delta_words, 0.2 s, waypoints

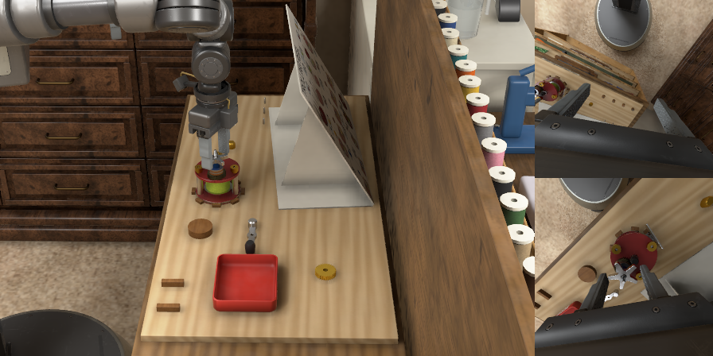R -111 929 1494, 0 100 0, 46 0 89, 55. L -334 763 1767, 0 100 0, -22 0 98, 110. Base. Camera 1912, -1 55 83, 100 1 0

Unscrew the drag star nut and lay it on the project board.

R right 0 cw 28 L away 1 B500500500
